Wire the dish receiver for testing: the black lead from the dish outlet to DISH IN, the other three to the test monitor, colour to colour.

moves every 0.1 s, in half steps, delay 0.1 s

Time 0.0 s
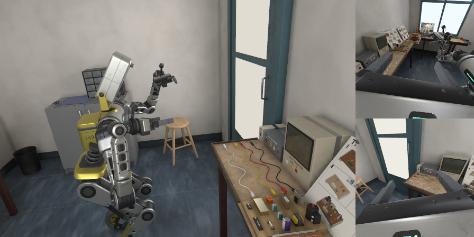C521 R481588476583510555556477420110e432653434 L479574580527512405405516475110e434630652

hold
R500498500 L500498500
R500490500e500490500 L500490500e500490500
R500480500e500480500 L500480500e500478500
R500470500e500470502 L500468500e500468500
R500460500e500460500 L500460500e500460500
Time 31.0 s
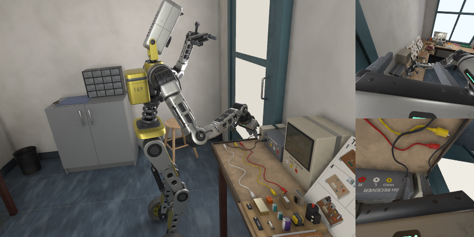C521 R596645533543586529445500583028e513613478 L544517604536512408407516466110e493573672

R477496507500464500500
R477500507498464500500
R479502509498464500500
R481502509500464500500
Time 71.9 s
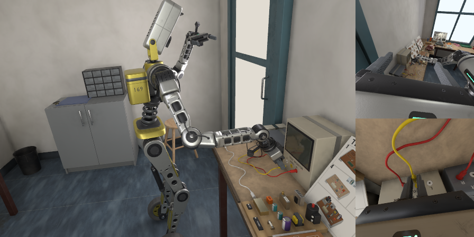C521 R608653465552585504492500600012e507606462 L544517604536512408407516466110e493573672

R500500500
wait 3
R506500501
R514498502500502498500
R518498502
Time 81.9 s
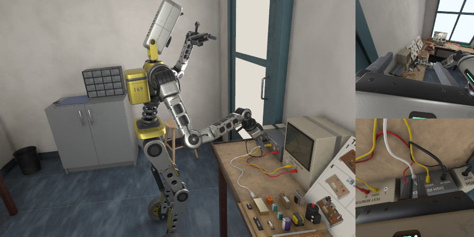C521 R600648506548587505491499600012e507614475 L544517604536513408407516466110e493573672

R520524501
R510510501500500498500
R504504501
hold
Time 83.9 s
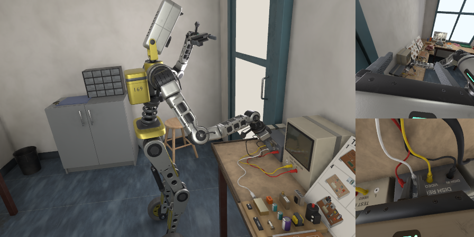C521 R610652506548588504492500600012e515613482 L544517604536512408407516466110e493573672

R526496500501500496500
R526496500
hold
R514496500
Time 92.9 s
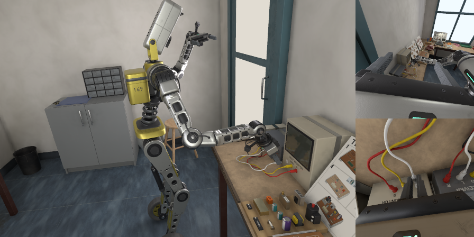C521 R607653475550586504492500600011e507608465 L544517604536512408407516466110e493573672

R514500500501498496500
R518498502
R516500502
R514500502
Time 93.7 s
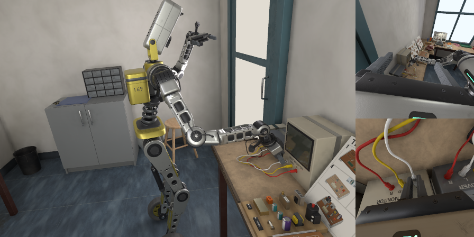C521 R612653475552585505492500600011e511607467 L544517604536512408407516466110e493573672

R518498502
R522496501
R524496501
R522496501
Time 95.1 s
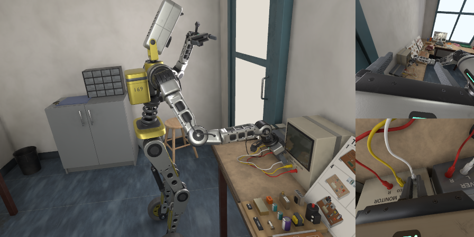C521 R614653475552585505492500600011e513607468 L544517604536513408407516466110e493573672

hold
R498500498
hold
hold
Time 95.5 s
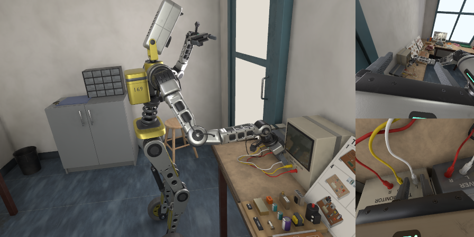C521 R614652475552585505492500600028e513607468 L544517604536512408407516466110e493573672

hold
R488482500500500500532
R473464498
R453444494
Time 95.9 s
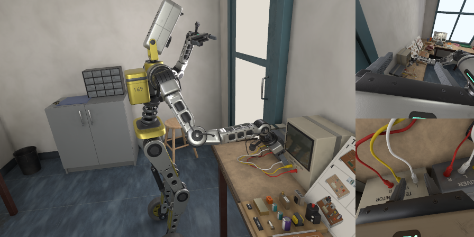C521 R612650477552585506491499600059e512607467 L544517604536512408407516466110e493573672

R432428491
R425428494
R427436496
R441450496
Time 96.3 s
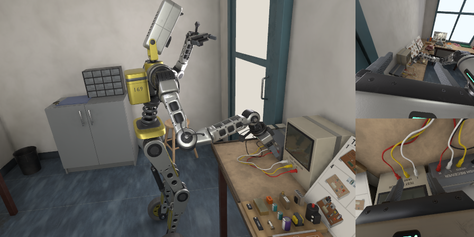C521 R598636474552585505492500600060e502605458 L544517604536512408407516466110e493573672

R457464498
R476478499
R490490499
R496498499
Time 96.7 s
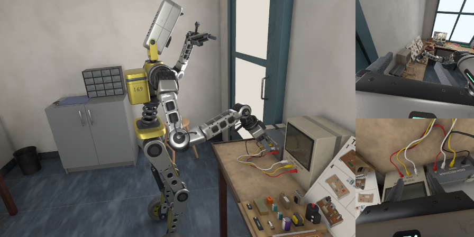C521 R590629473552585505492500600060e495603454 L544517604536512408407516466110e493573672

hold
hold
hold
hold
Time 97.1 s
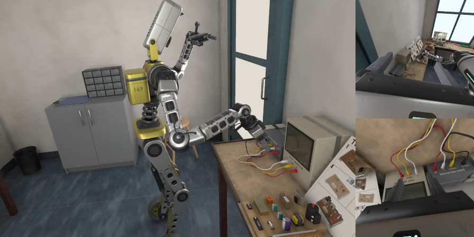C521 R590629473552585505492500600060e494603454 L544517604536512408407516466110e493573672

hold
hold
hold
hold
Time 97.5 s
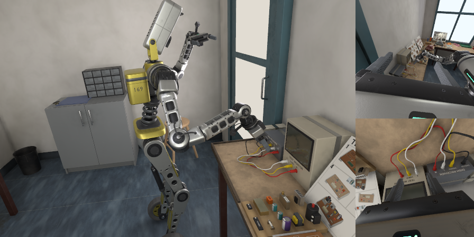C521 R590629473552585505492500600060e494603454 L544517604536512408407516466110e493573672

done
